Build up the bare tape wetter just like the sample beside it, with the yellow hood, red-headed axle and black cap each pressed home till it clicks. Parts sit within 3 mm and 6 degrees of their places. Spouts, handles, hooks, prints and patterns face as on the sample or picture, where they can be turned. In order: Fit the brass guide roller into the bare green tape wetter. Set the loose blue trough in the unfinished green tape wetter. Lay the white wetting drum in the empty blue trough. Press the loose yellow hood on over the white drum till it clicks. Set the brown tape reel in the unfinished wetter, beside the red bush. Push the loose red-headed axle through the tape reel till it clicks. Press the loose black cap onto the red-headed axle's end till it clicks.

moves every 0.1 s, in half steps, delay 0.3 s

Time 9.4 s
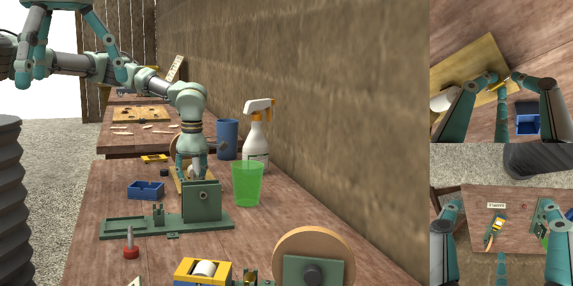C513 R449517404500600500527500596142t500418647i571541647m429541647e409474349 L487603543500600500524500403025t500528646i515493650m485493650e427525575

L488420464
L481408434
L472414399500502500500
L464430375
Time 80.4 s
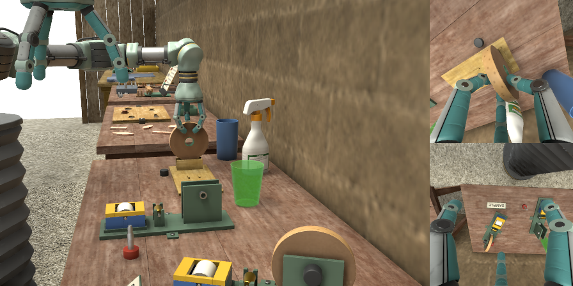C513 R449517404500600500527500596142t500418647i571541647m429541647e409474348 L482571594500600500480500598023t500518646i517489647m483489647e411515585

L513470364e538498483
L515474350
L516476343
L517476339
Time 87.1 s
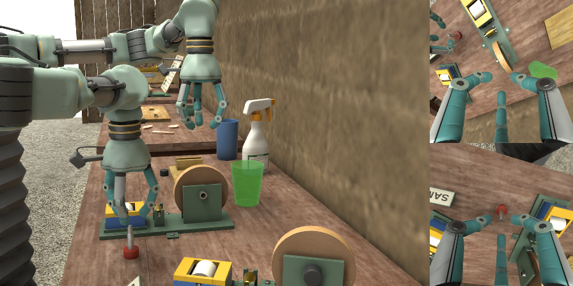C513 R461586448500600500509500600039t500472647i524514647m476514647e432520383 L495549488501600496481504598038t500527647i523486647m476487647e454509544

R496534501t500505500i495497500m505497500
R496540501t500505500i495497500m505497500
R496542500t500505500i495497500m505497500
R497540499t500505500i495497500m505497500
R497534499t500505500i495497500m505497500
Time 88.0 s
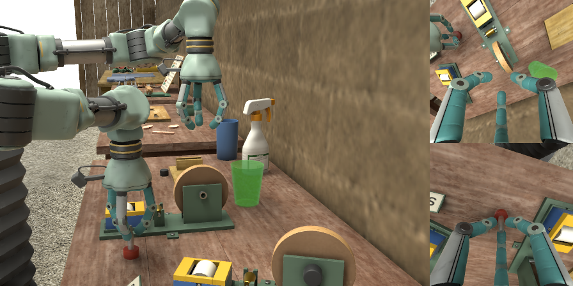C513 R461597448500600500508500600015t500484647i513508647m487508647e432527385 L495549488501600496480504598038t500527647i523486647m476487647e454509544

Rt500510494i487492491m513492491
Rt500519488i476486481m524486481
Rt500525484i470482474m530482474
Rt500524485i471483476
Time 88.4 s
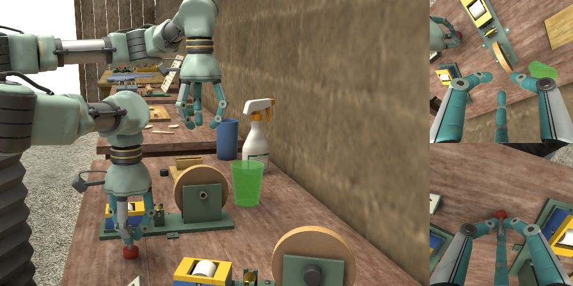C513 R461598448500600500508500600009t500487647i510506647m490506647e432528385 L495549488501600496481504598038t500527647i523486647m476487647e454509544

Rm529483476
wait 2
R496476506508500499500 L484506504487492499500t500506500i506497500m495497500
R493456516519500495500 L474516510473482498500
R489442528542500488500 L458528519456470498500
R487438539564500482500 L449532524446462500500
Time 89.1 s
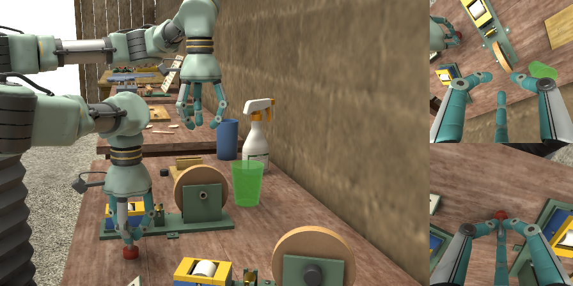C513 R461599448500600500508500600006t500488646i509505646m491505646e432528384 L495549488501600496480504598038t500527647i523486647m476487647e454510544

R486442542581500477500 L444536526435456504500
R485444544591500475500 L444538526429452506500e383582614
R487448544593500474500 L446538526425454512500e370544617
R487452544591500475500 L445534524427456516500e364504613
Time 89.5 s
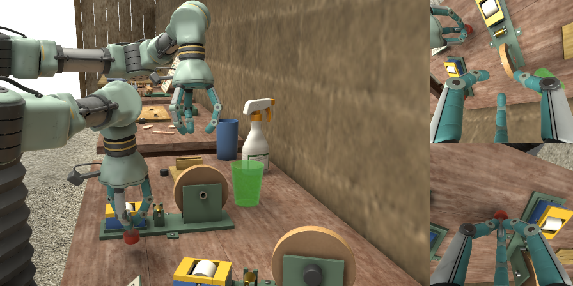C513 R460590454507597525507475596006t500488646i509505646m491505646e427535372 L489554490504596472465527589050t500533647i529484647m472484647e443525559

R488458541583502476500 L449532522426462520500e374486594
R487462539577502478500 L450532520427466522500e384474577
R490466536567502480500 L455534517430470525500e405470559
R493470533556500485500 L458534514435474525500e431476538
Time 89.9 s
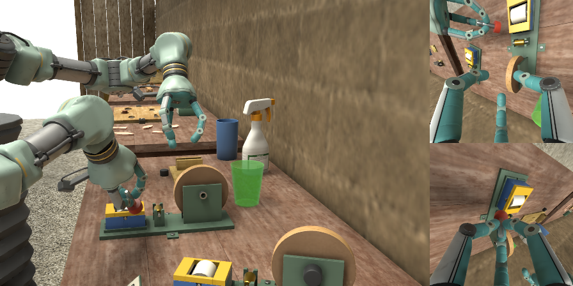C513 R459582462517574565501434575006t500488646i509505646m491505646e417552362 L482560493510581442445553564050t500533647i529483647m471484647e426531574

R495472530548500486500 L461534511437476527500
R493472531539500489500 L460538507437480527500
R492474529529502491500 L459540505440482528500
R492478523517502495500 L461538500444486526500
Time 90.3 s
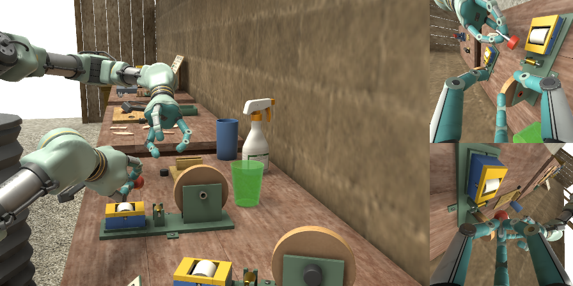C513 R457575470525537590491409540006t500488646i509505646m491505646e402573363 L473565495513550414426563525050t500533647i529483647m471484647e407525586

L463534493449490524500
L467528483460494518500
L473524476473498513500
L481514479485500506500
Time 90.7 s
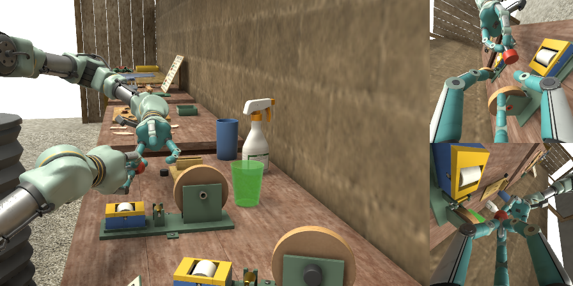C513 R457571474526522594487404526006t500488646i509505646m491505646e398578367 L468571496516524404417556500050t500533647i529483647m471484647e403528587

L489506487
hold
hold
hold
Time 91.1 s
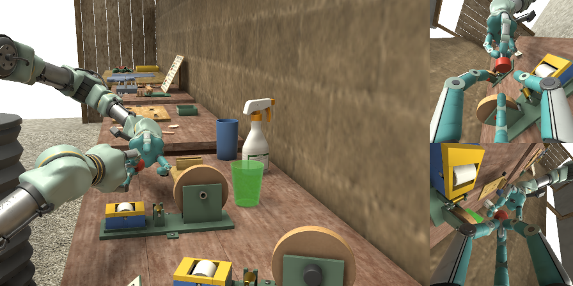C513 R457571475527521594488404525006t500488646i509505646m491505646e398578367 L463575493517507402413547488050t500533647i529483647m471484647e400540585

L494496490
L490494480
L487492473
L487492473
L491492476
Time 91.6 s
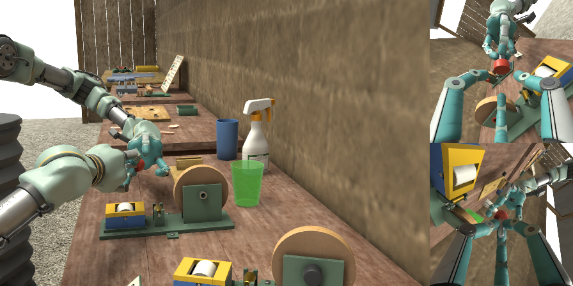C513 R457571475527521594488404525006t500488646i509505646m491505646e398578367 L463575492517507402413547488050t500533647i529483647m471484647e400540585

L493492481
Rm528482477 L495494487
hold
hold
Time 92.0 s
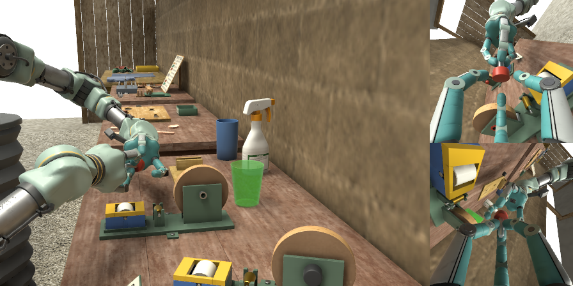C513 R457571475527521594488404525006t500488646i509505646m491505646e398578367 L461575488517507402412547488050t500533647i529483647m471484647e400541585

hold
Lt500496500i496502500m505502500
Lt500488500i489506500m511506500
Lt500488500i489506500m511506500
Lt500488500i489506500m512507500
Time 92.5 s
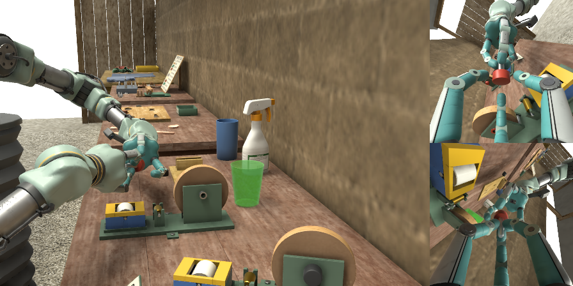C513 R457571475527521594488404525006t500488646i509505646m491505646e398578367 L461574487517507402413547488049t500532647i529484647m472484647e401542585

Lt500496498i494504497m506503497
Lt500487493i482512489m515509490
L497496499t500478487i472519480m523513482
Lt500475486i470520478m522513482
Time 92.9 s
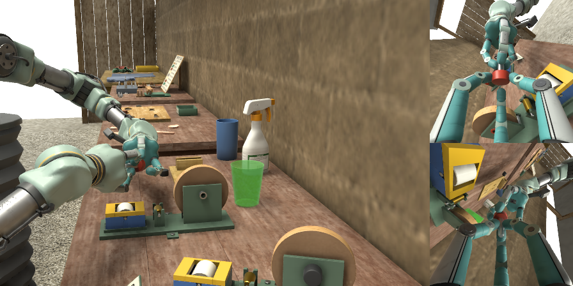C513 R457571475527521594488404525006t500488646i509505646m491505646e398578367 L461574487517507402412547488029t500523648i521486649m484490647e401542585

Rt500524485i473482477m529482476 Li472520480m519511486
hold
Lt500477488i473521480
Li473522480
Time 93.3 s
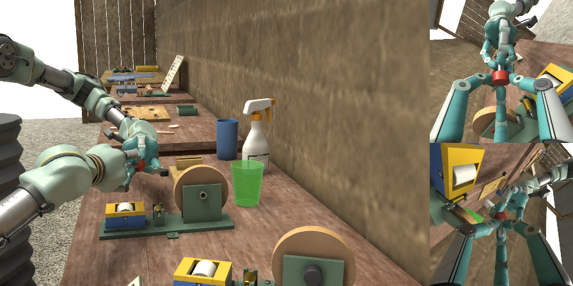C513 R457571475527521594488404525006t500488646i509506646m490505646e398578367 L461574486517507402413547488021t500522646i518486646m491494642e401542585

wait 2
Rt500513493i485490490m516490490
R496498495t500501500i499500500m501500500
R495496493t500498500i501501500m499501500 Li474523480m519512485
R493494488t500497500i502501500m498501500
R490484474t500497499i503501499m498501499
R486472458t500492500i508504500m493504499 L499498503
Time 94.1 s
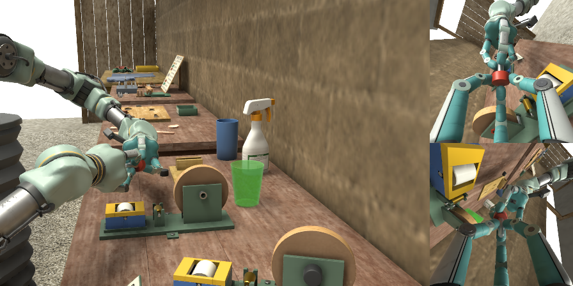C513 R457571475527521594488404525008t500487646i509506647m490505647e398578367 L461574486517507402413547488021t500522646i518486646m491494642e401542585

R481460441t500494500 L509502518503496501500
R479454429 L521508537505490502500i475524480
R475456426i503501500 L540514558510478505500
R477462430 L556518573517468506500
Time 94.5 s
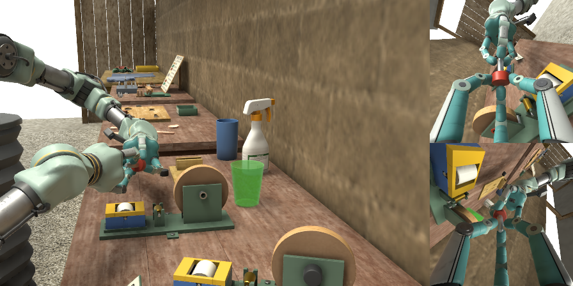C513 R456569472527521594488404525016t500483646i513508646m486508646e397577364 L461574487517507402413547488021t500522646i518486646m491494642e401542585

R479470442 L569522583523456508500
R486478452 L575524589525450510500i475525480
R490486469 L573526583525448510500
R493492483 L569530572523452508500
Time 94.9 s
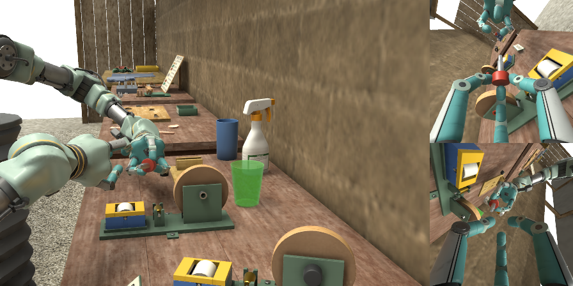C513 R452562460527521594488404525027t500479646i518511647m481511646e394574354 L468577495526512404413546482021t500522646i518486646m491494642e400538586

L559534552518460508500
L552536535515468505500
L538536515510478503500i476526480m519511485
L525534499507484502500
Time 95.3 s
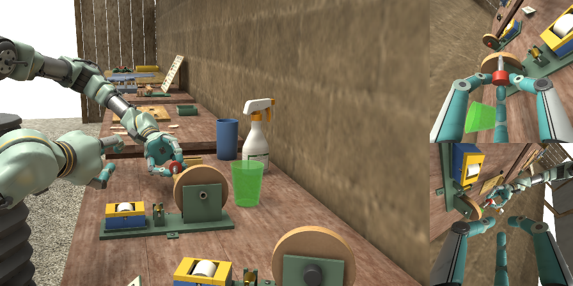C513 R451560454527521594488404525027t500479646i519511647m481511646e391572349 L482583510553528420419545463021t500522646i519487646m491494642e398531588

L510524492
hold
hold
hold
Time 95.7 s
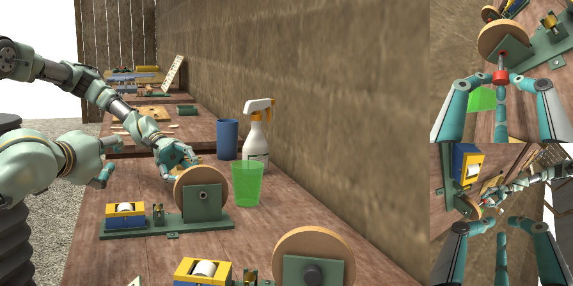C513 R451560454527521594488404525027t500479646i519511647m481511646e391572349 L490590513562534429423546455021t500522646i519487646m491494642e399537587

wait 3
L496496500
hold
hold
L499496498499508496500
L502494495498512494500
L503496490498512494500
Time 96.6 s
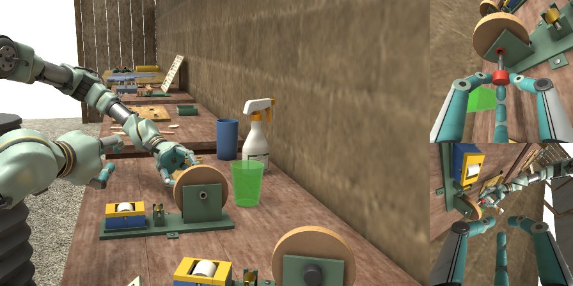C513 R451560454527521594488404525027t500479646i519511647m481511646e391572349 L490591513562534430424546454021t500522646i519488646m492494642e399537586

L501496485
L501496480i476526480
L500494478
L500496478
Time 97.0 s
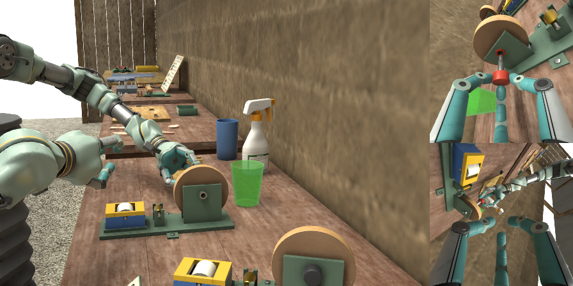C513 R451560454527521594488404525027t500479646i519511647m481511646e391572349 L490591512560532427423547458021t500522646i519488646m492494642e401538586

L499496481
hold
hold
L497496497
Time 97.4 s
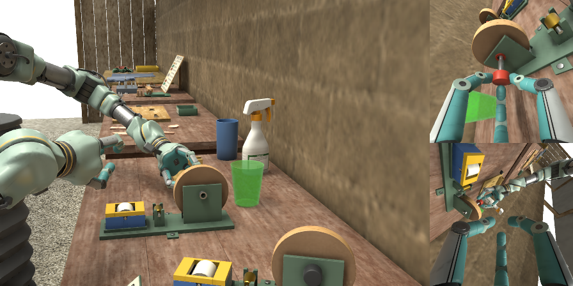C513 R451560454527521594487404525027t500479646i519511647m481511646e391572349 L491591509559532426422547459021t500523646i520488646m492495642e403539585

hold
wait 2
L500496489i476526480m517511486
L502496478
L503496469
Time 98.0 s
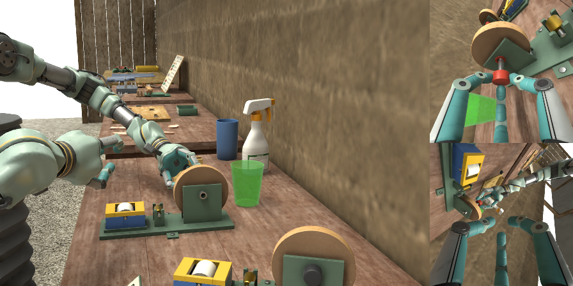C513 R451560454527521594488404525027t500479646i519511647m481511646e391572349 L491591508559532426422547459021t500523646i520488646m492495642e403540584

L503496464
L501496465
L501496465
L501496465
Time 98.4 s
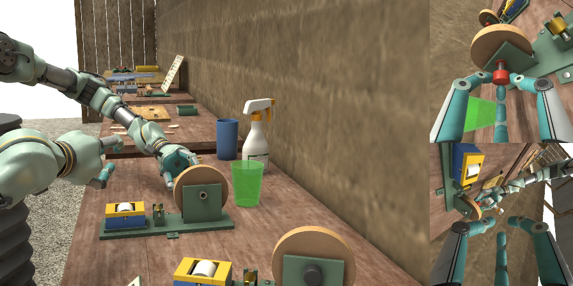C513 R451560454527521594488404525027t500479646i519511647m481511646e391572349 L492591504559532426422547458021t500523646i520489646m492495642e404541584

L503496463
L502496461
L502494454
L502494454i471518480
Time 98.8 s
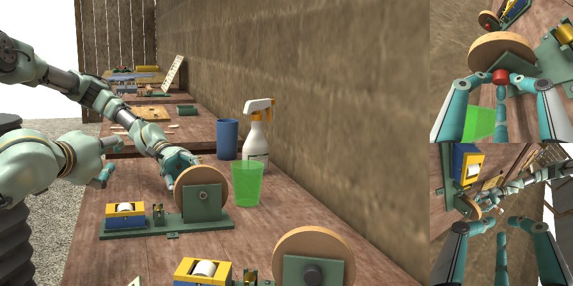C513 R451560454527521594488404525027t500479646i519511647m481511646e391572349 L494591499559532426422547458021t500523646i520488646m492495642e407543582

hold
L498494473
L496494489
L496494500
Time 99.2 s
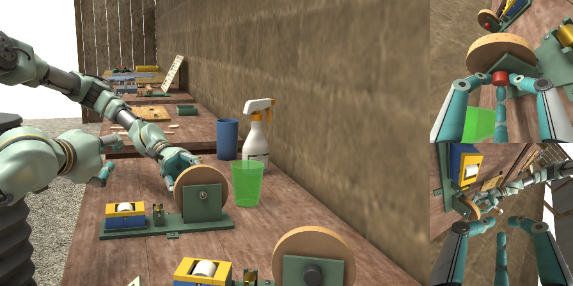C513 R450560456526521594487404525027t500479646i519511647m481511646e391572349 L494591498560533427423548458021t500522645i518486645m490493641e409543581

L493494505
L493494505
hold
hold
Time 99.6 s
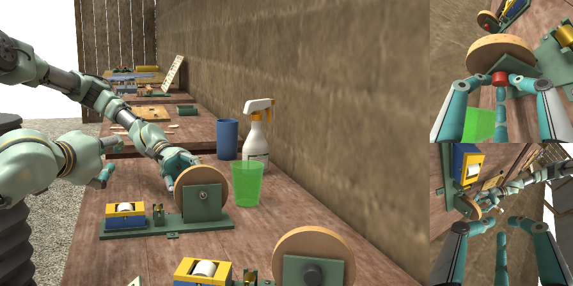C513 R451560454527521594488404525027t500479646i519511647m481511646e391572349 L494591498559533426423548459021t500521645i517485645m490493642e408542581

L496494500
hold
hold
L494494502t500488495i485511492m510506493
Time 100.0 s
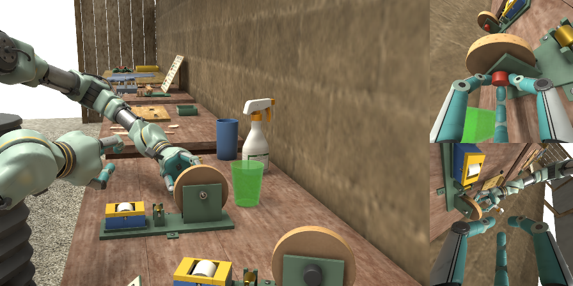C513 R451560454527521594488404525027t500479646i519511647m481511646e391572349 L494591499559532426422548459021t500521645i517485645m490494642e408542581

Lt500499500i499500500m501500500
L493494505t500501500i501499500m499499500
Lt500503500i502499500m497499500
Lt500503499i503499499m496498500
L495496504t500508500i507498500m488493502
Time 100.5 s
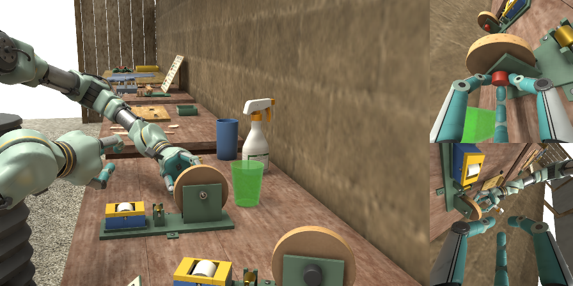C513 R451560454527521594488404525027t500479646i519511647m481511646e391572349 L493591499559532426422547459023t500523646i518484646m490493643e407543582

Li508499500m486492503
L495496508t500506501m488493503
L485494527503502497500i504501501m492496503
L475492553507506491500e469482519
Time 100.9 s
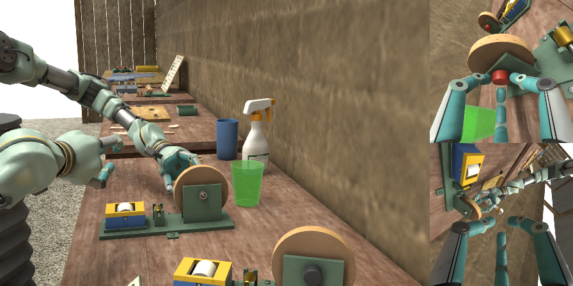C513 R451560454527521594487404525027t500479646i519511647m481511646e391572349 L493591500559532426422547459032t500527645i522483646m485491643e407542582

L465492576523518476500m497499501e463466525
L462492590539528461500e463454527
L462494596552538452500
L462494596559540447500
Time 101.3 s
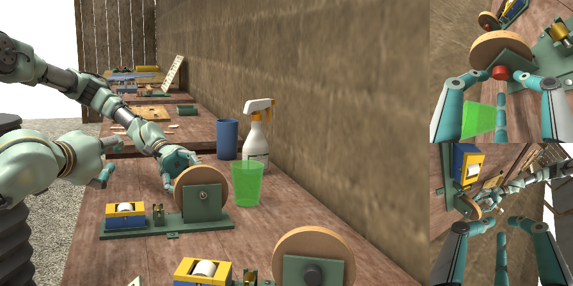C513 R451560454527521594488404525027t500479646i519511647m481511646e391572349 L491590503559532426423549460048t500533646i528483647m473484647e404541584

L467494581553536456500e502416516
L473496562544528464500e518412508
L477496545536524471500e542402497
L482496541533520474500e547406488
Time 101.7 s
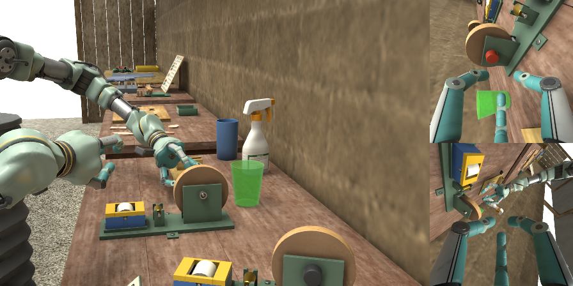C513 R451560454527521594487404525027t500479646i519511647m481511646e391572349 L486590519553538424433573489050t500533646i529483647m472484647e399531588

Re503498501 L480494548537520473500e538410487
L473494568549526466500
L464492589564534460500
L457494605576538459500
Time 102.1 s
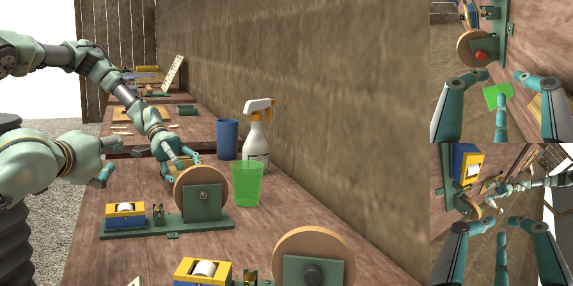C513 R451560454527521594487404525027t500479646i519511647m481511646e391572349 L482590529549545426448584517050t500533646i529483647m472484647e404515589

L454496613582540462500
L451498622584540467500
L449498627582540474500
L449500627575536484500
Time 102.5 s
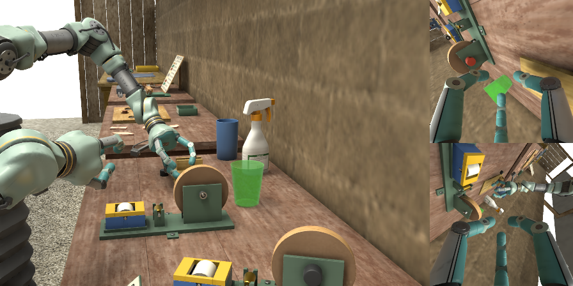C513 R451560454527521594488404525027t500479646i519511647m481511646e391572349 L478590542548558434471581551050t500533646i529483647m472484647e406500587

L454504619565530492500
L460508606551524497500
L466514588537518503500
L473522568525512503500
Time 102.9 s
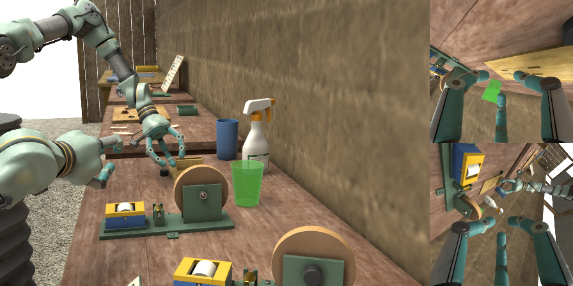C513 R451560454527521594487404525027t500479646i519511647m481511646e391572349 L469591566546578458501547588050t500533646i529483647m472484647e402486585

L480524547516508502500
L489516526
L493506509
hold
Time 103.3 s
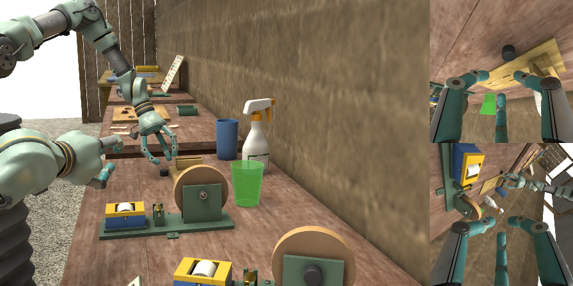C513 R451560454527521594488404525027t500479646i519511647m481511646e391572349 L464594581542586471510527596050t500533646i529483647m472484647e402485585

hold
hold
hold
hold
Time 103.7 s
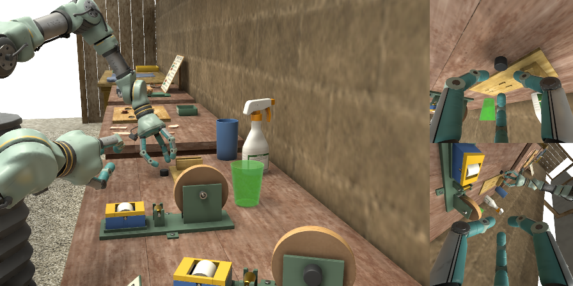C513 R451560454527521594487404525027t500479646i519511647m481511646e391572349 L463596583542587472512525596050t500533646i529483647m472484647e402486585

hold
L499498498
hold
hold
L497496499
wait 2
L497506499t500496501i497502500m503502500
L497518497t500494498i492505497m509505497
L497528497t500498500i497502500m503502500
L497532497t500494498i492505497m508505497
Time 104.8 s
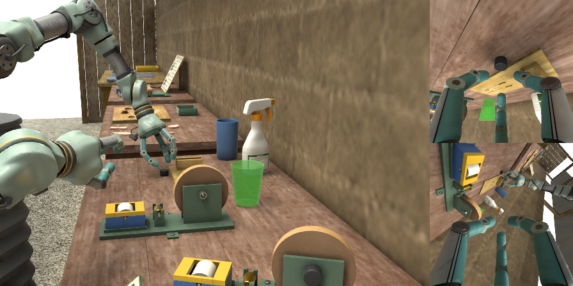C513 R451560454527521594488404525027t500479646i519511647m481511646e391572349 L463596583542587472511525596050t500533646i528483647m472484647e403486585

L497530497t500488496i486508494m514508494
L496524500t500501501i502499501m498499501
Lm493496503
L496506500t500509503i511495504
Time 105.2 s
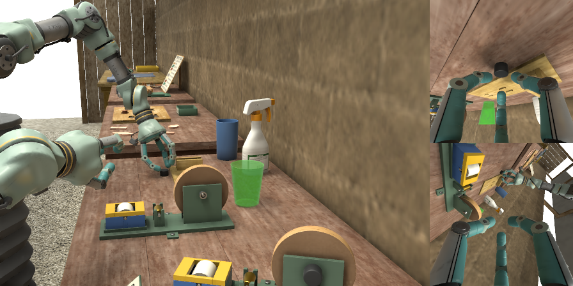C513 R451560454527521594488404525027t500479646i519511647m481511646e391572349 L464602583542587472512525596028t500524644i518489644m482490644e403491586

Lt500504501i506497502
Lt500501500i502499500
hold
hold
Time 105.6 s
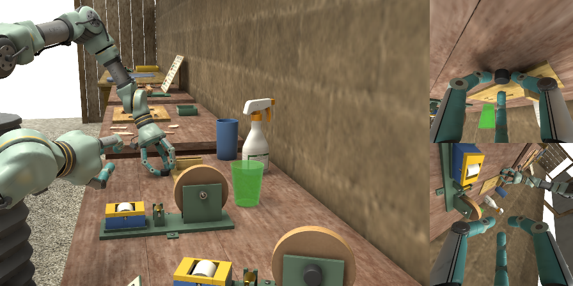C513 R451560454527521594488404525027t500479646i519511647m481511646e391572349 L463604583542587472512525596042t500529646i525485647m476486647e403493587

Lt500492500i493504500m508504500
Lt500489500i490506500m511506500
Lt500489500i490506500m511506500
Lt500490500i490506500m505503500
Lt500502499i501500499m505503499
Lt500491495i487510492m511506493
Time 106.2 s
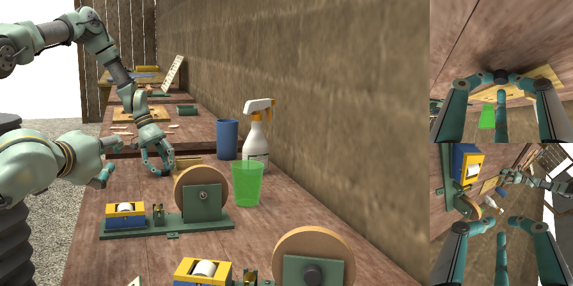C513 R451560454527521594488404525027t500479646i519511647m481511646e391572349 L463604583542587472511525596025t500521647i519488647m484491647e403493587

Lt500481490i477517484m521512486
Lt500473485i470521477m526515479
Lt500476488i474519482m520512485
Lt500482491i481517487m515509490
